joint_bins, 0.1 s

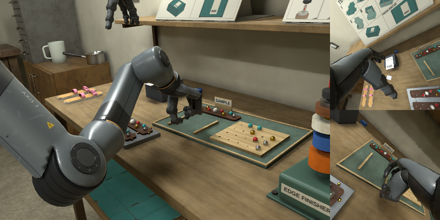R joints 7 37 -12 111 15 -76 40, 573 -334 48, 2 -1 -100, 96 -27 2, 9, tips 18 28 107, 25 63 109, 6 44 75, -13 40 66. L joints 103 30 -70 68 -109 82 -120, 619 -94 323, 0 0 -100, -100 0 0, 96, tips 17 13 122, 29 -106 123, 6 -107 125, -18 -107 121. Torso joints 650. Camera -114 -773 392, 75 56 -35, 57 -82 -8

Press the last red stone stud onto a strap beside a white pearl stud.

128 133 136 121 140 134 117 23 128 128 128 128 128 128 128 128 128 128 128 128 128 128 128 128 128 128 128 255 128 128 128 128 128 128 128 128 128 128 128 128 128
